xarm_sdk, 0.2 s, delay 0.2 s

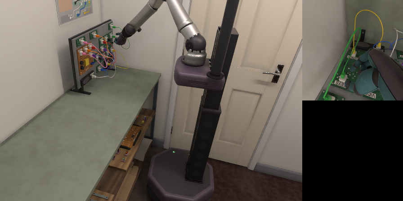R 640 -391 1146, 75 -66 -1, -2 -1 -100, 14, tips 15 27 125, 15 67 125, 6 44 74, -10 40 66, -21 39 60. Base. Camera 120 1258 1667, 11 -84 -53, -98 -17 7
arm.set_servo_cartesian([640.5, -391.0, 1145.9, -90.3, -1.1, -131.4])
arm.set_gripper_position(120)
arm.move_thumb(14.6, 26.7, 124.7)
arm.move_index(15.1, 66.6, 125.2)
arm.move_middle(6.4, 43.8, 74.0)
arm.move_ring(-10.0, 40.0, 66.0)
arm.move_little(-21.3, 38.9, 59.7)
base.move(0.0, 0.0, 0.0)

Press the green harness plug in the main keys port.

arm.set_servo_cartesian([645.5, -400.3, 1134.4, -90.2, -0.3, -131.5])
arm.set_gripper_position(118)
arm.move_thumb(14.5, 26.5, 124.4)
arm.move_index(14.9, 67.1, 125.3)
arm.move_middle(6.4, 43.7, 74.0)
arm.move_little(-21.1, 38.9, 59.8)
